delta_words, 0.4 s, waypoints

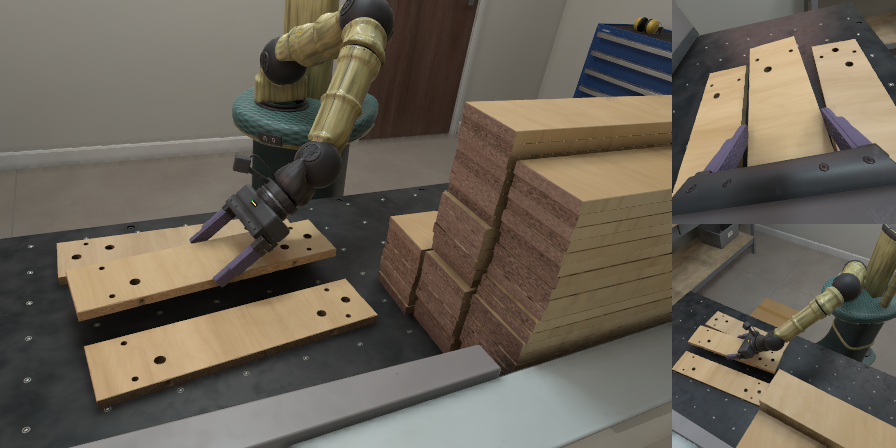R -145 487 687, -69 60 -41, -52 -1 86, 99. Camera 1402, 5 51 86, 99 -10 0

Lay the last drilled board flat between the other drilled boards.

R right 3 down 29 near 6 cw 6 close 10
